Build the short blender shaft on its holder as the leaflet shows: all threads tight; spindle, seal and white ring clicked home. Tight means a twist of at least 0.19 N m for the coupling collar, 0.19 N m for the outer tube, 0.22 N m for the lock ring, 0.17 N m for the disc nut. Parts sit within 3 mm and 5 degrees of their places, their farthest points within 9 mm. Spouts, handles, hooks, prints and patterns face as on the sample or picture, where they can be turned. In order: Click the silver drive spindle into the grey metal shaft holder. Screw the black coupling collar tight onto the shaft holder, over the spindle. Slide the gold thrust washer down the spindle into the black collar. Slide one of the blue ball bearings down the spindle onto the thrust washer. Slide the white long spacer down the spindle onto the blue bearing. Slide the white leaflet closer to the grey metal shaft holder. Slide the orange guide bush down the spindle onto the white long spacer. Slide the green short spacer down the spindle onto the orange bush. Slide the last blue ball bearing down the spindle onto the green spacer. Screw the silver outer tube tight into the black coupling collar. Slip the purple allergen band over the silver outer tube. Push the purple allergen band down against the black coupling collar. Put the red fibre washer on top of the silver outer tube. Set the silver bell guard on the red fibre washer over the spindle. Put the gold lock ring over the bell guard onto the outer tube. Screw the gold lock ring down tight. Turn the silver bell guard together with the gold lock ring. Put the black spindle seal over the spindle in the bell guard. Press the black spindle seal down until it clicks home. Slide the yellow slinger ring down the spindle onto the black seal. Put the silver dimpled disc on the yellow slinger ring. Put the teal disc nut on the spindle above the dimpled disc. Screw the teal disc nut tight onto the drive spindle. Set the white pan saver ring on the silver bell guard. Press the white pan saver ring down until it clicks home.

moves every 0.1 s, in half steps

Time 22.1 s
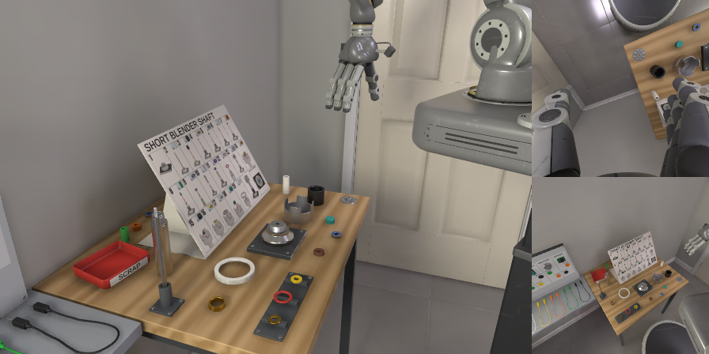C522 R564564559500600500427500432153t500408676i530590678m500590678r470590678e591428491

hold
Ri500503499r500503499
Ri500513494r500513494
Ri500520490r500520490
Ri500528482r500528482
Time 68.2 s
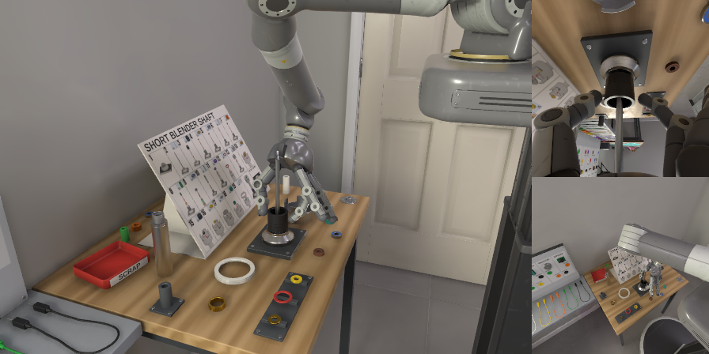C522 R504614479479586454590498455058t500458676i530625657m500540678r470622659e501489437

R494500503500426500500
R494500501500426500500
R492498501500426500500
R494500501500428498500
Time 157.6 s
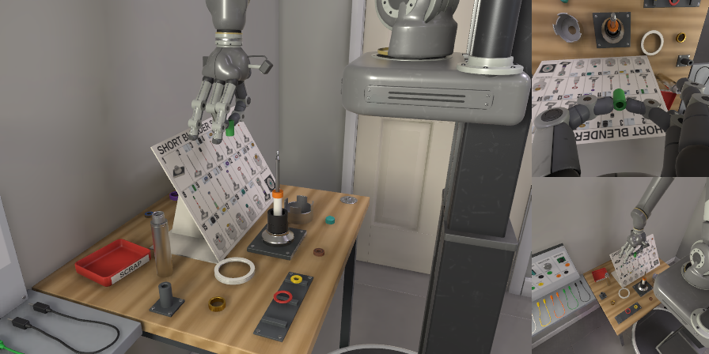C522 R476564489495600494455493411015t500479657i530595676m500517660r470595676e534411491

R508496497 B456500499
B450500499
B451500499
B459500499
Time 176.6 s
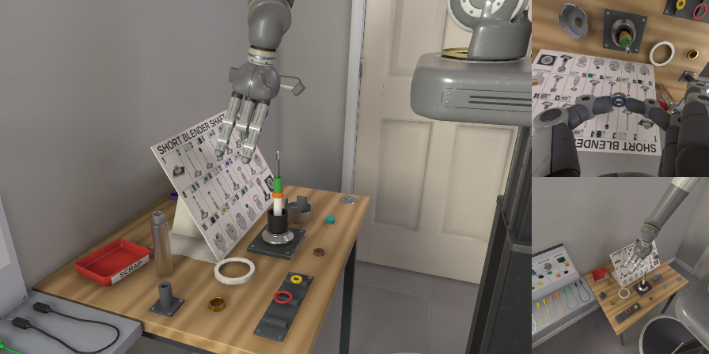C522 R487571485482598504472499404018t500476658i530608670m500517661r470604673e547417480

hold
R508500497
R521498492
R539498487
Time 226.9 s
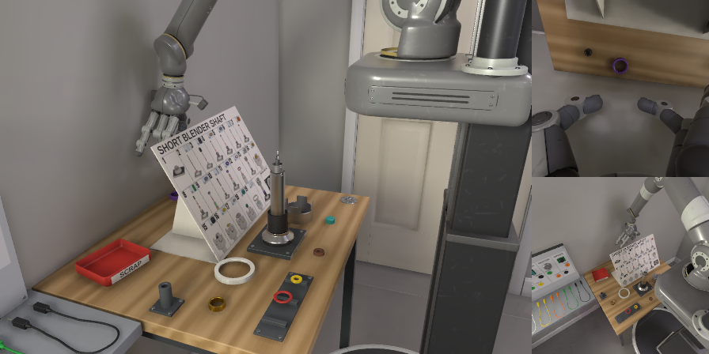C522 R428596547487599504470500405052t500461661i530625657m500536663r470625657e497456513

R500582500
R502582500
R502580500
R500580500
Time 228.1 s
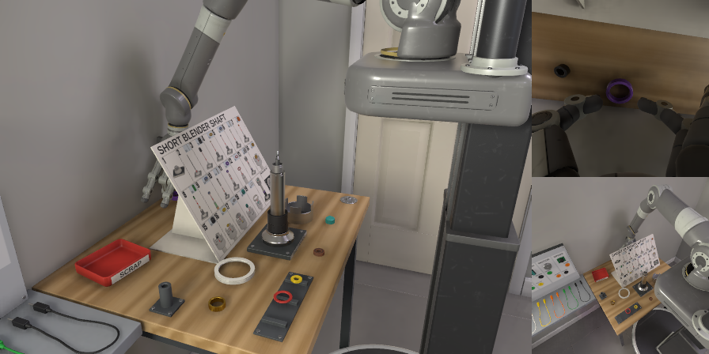C522 R428627547487599505470500405052t500461661i530625657m500536663r470625657e491480518

R498514502
R500522500498498500500
R500524500
R498520502
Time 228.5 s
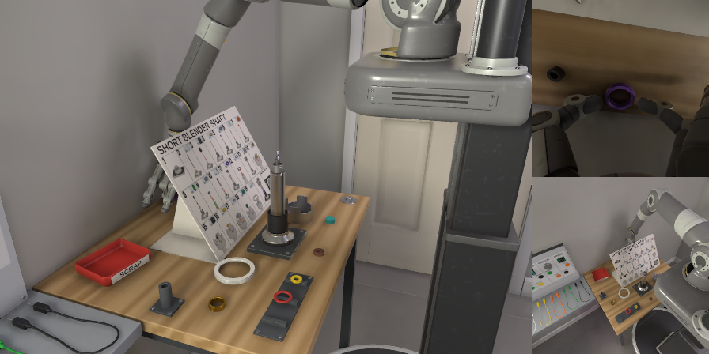C522 R427632548487599504471500404052t500461661i530625657m500536663r470625657e491485519

R500514498
R500506498
hold
hold
Rt500505497m500495497
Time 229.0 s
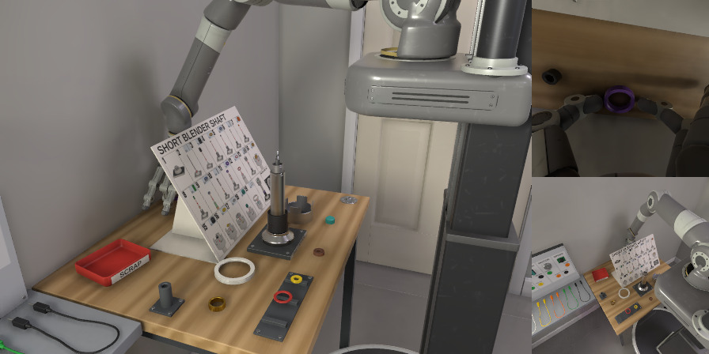C522 R427633547487599504471500404052t500462660i530625657m500536663r470625657e490486519

hold
hold
Rm500497499
Rt500499501
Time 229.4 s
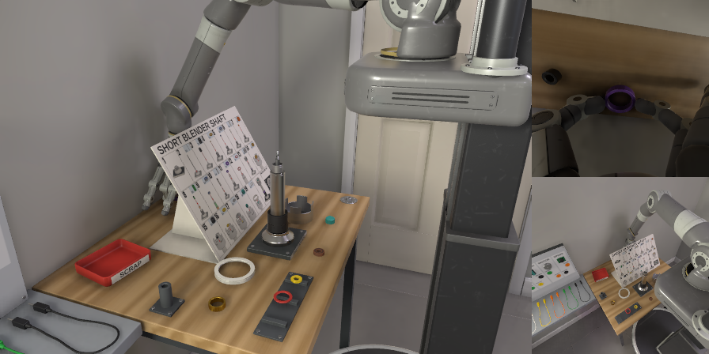C522 R427633547487599504471500404043t500466657i530625657m500532660r470625657e490486519

Rt500498502i500498501m500496498r500498502
Rt500500502i500494505m500495498r500493506
Rt500501501i500493506
Rt500503498i500492506r500492506
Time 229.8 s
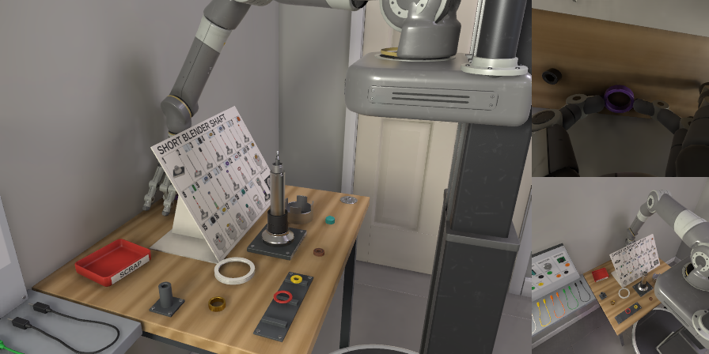C522 R427633547487599504471500404042t500464659i530619662m500529659r470619662e490486519

Ri500492506r500492506
Ri500492506r500492506
Rt500504498i500492505m500495499r500492505
Ri500492505r500492505
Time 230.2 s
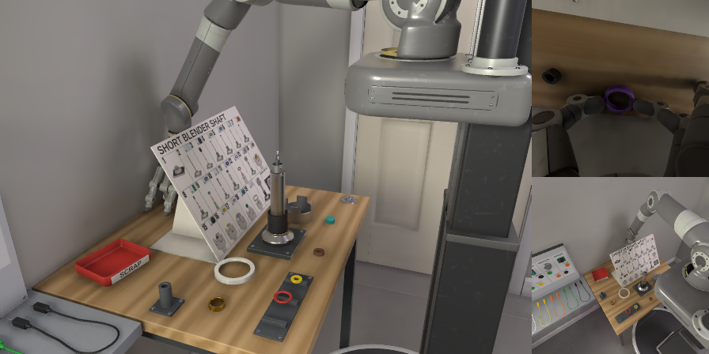C522 R427633547487599503471499404040t500466657i530614666m500529659r470609668e491486519

R500496502i500492505m500495500r500492505
R500484502i500492505r500492505
R500466500t500504499i500492505e495466484
R500448500i500492504e501450486
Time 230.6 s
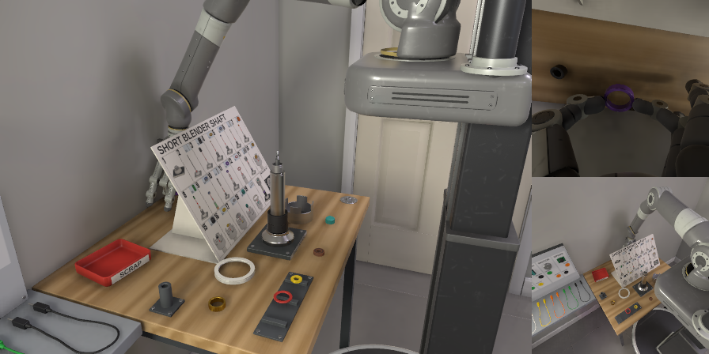C522 R427628547486599503471499404040t500466658i530605671m500529660r470601673e491482518

R500436500
R500432500
R500434500
R500434500
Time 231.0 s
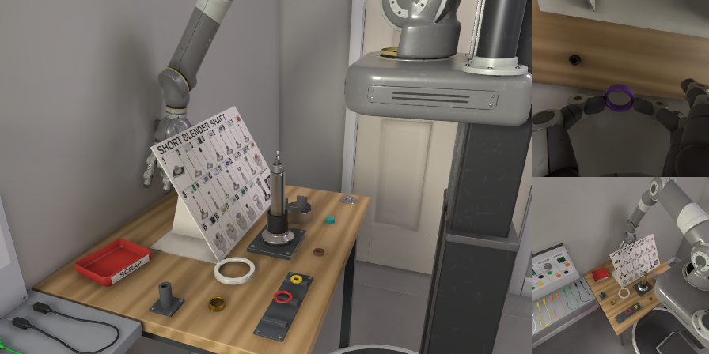C522 R427613547486599504471500404040t500466658i530601673m500529661r470601674e493470517

R500434500
R502434500
R500434500
R500434500
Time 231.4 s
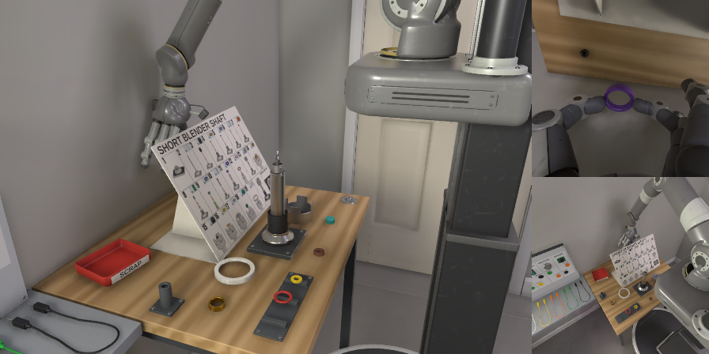C522 R427598548486599504471500404040t500466658i530601673m500529661r470601674e497459515

R500434500
R500434500
R500434500
R500434500
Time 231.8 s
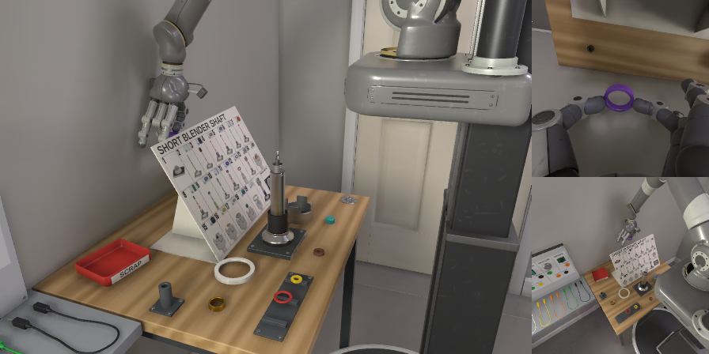C522 R428583547486599504471500404040t500466658i530601673m500529661r470601674e501449512

R500434500
R500434502
R500434502
R500434500
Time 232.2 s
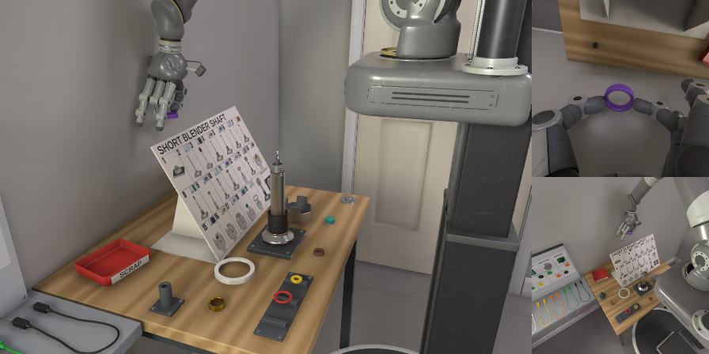C522 R428569548486599504471500404040t500466658i530601673m500529661r470601674e506440510

R500434498
R502434498
R515446485500504500500
R538466457500514500500
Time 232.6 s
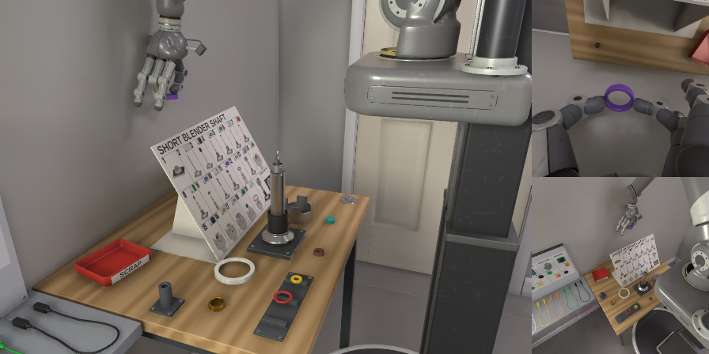C522 R430556545486599504468500405040t500466658i530601673m500529661r470601674e511432506

R554484433500520500500
R562494422500524498500e525448438
R563502420500526498500
R561508418500528498500
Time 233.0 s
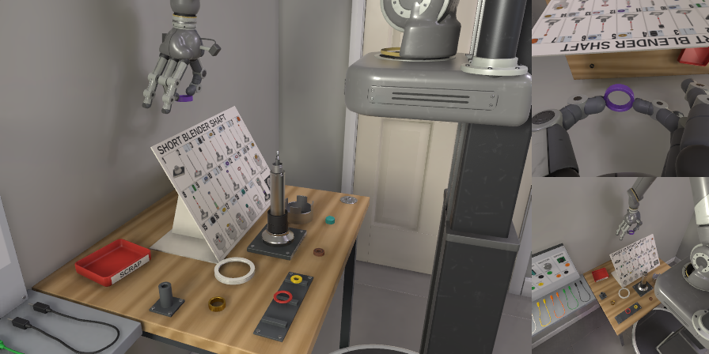C522 R444555528487599507451500413040t500466658i530601673m500529661r470601674e517421493

R561510418500530498500
R561512418500530498500
R561514420500530498500
R564516422500532498500
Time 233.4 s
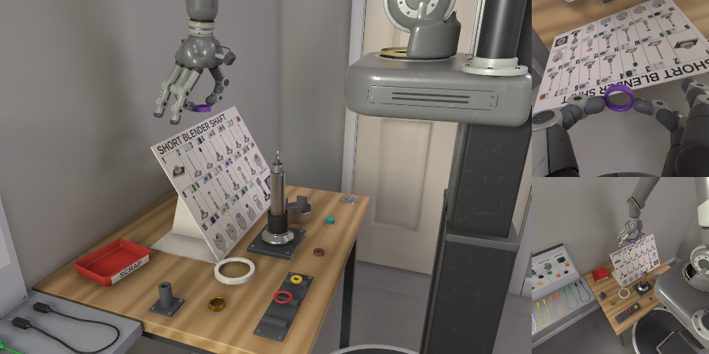C522 R458558510489599510432500427040t500466658i530601673m500529661r470601674e522414480

R564520424500530498500
R562522428500526498500
R559526435500522498500
R553528441500518498500
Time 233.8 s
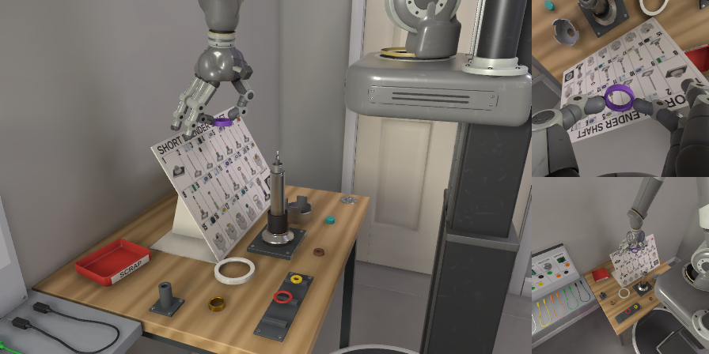C522 R472563495492599512419501441040t500466658i530601673m500529661r470601674e525410470

R540526452500512498500
R525520468500506500500
R515512483
R505504494498500498500
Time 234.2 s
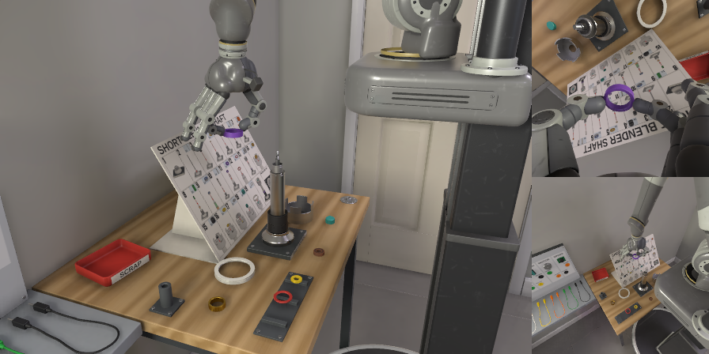C522 R477567489493599512416501445040t500466658i530601673m500529661r470601674e524411465

hold
hold
R500500500
B496500500
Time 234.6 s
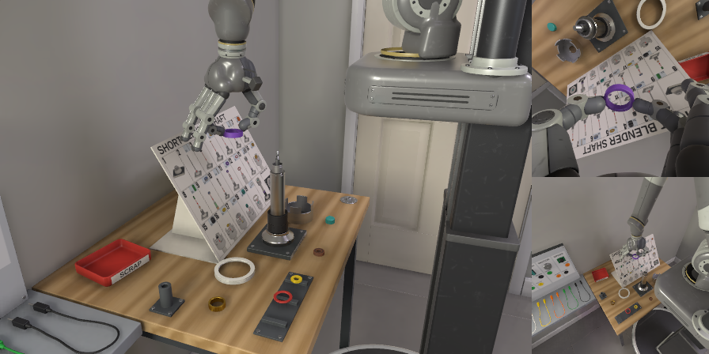C522 R477567489493599512416501445040t500466658i530601673m500529661r470601674e524411466

B483500500
B468500500
B456500500
B451500499
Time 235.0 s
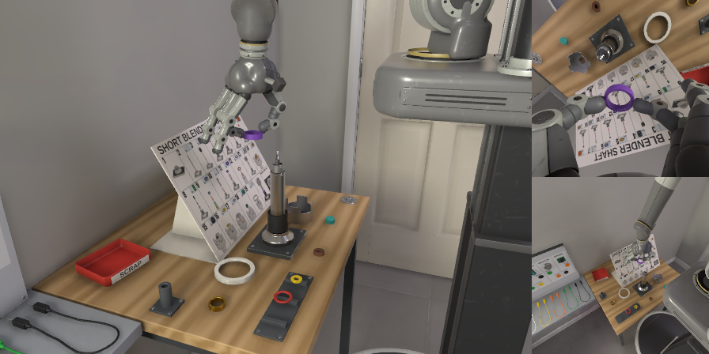C522 R491567483494599512416501445040t500466658i530601673m500529661r470601674e535411462

B455500499
B466500499
B482500500
hold
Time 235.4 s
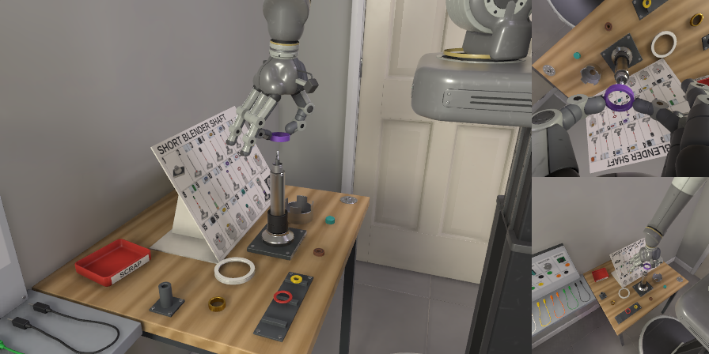C522 R503567479493599512416501445040t500466658i530601673m500529661r470601674e550411456

hold
hold
hold
hold
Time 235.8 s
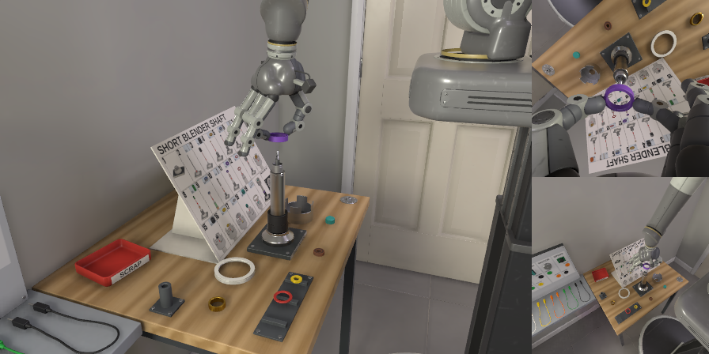C522 R502567479493599512416501445040t500466658i530601673m500529661r470601674e550411456

hold
R498502500
R500508498
R500516496
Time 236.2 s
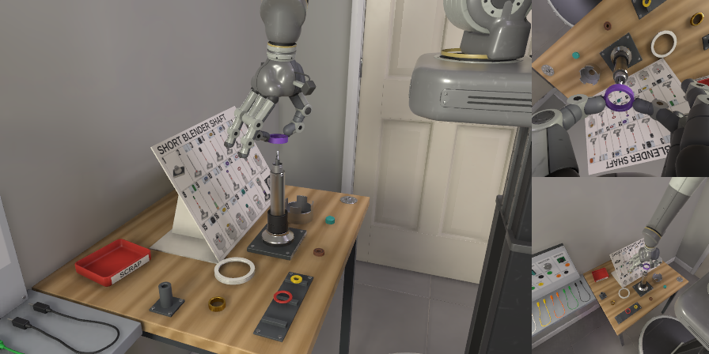C522 R502568479493599512416501445040t500466658i530601673m500529661r470601674e549411456

R500522498
R500520500
R500512500
hold
